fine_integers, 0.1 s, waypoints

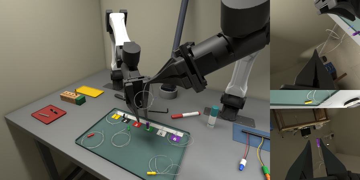R 409 45 131, 66 64 -38, -67 74 8, 22. L 457 91 282, 40 -77 -50, -3 53 -85, 0. Camera 751 217 422, -77 -44 -46, -49 87 -1
40946,4508,13064,-6752,18859,5555,2210,45685,9120,28243,-3134,24339,-13340,0

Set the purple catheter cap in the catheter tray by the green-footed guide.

42006,5691,13564,-6575,18234,5838,2210,45675,9102,28222,-3147,24194,-13329,0
